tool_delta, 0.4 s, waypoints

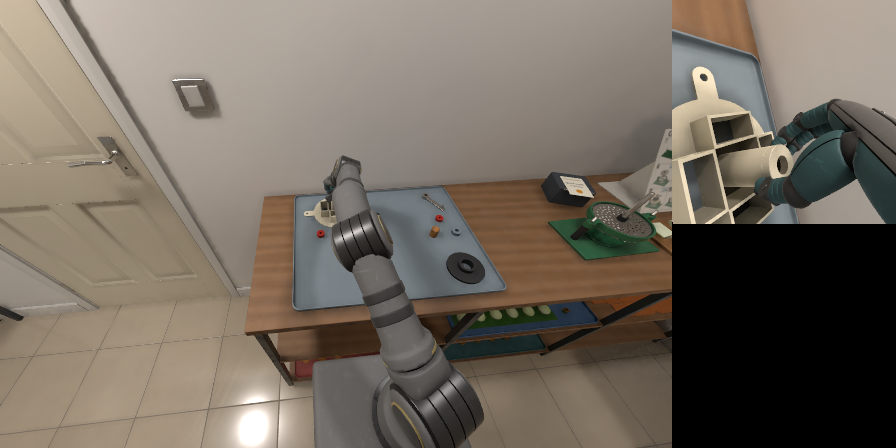R -1 574 670, 21 97 15, -58 0 81, 28, tips 13 18 104, 20 58 105, 6 59 105. Base. Head -6 47. Camera 661, 0 73 68, 100 0 0

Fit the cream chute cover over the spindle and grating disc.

R468460456500500500485t501515497i499493499m499492498 B500500500 E499500
